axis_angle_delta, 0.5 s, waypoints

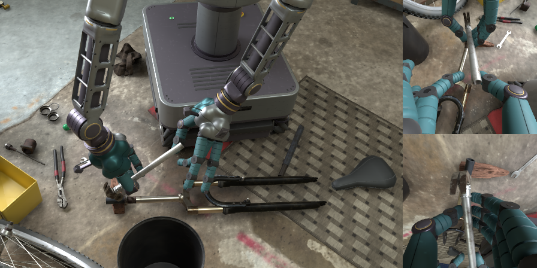R 514 -399 154, -7 32 -94, -98 -18 1, 10, tips 0 -28 230, 37 11 234, 0 11 234, -37 8 234. L 488 -228 225, 10 -58 -81, -99 -17 0, 28, tips 0 29 232, 37 -145 221, 0 -27 234, -37 -147 221. Camera 1372 -420 1402, -62 18 -76, 20 98 7

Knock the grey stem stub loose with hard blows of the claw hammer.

right position: 0.0 0.0 0.1; rotation: 0.93 0.20 -0.29 0.2; gripper: 0.0; thumb: 0.0 1.5 -0.6; index: 0.0 -1.0 -0.4; middle: 0.0 -0.9 -0.4; ring: 0.0 -0.9 -0.4
left position: 0.1 -0.2 0.2; rotation: 0.98 0.18 -0.01 9.9; gripper: 2.8; thumb: 0.0 0.0 0.0; index: 0.0 -1.9 -1.4; middle: 0.0 0.0 0.0; ring: 0.0 -1.7 -1.4
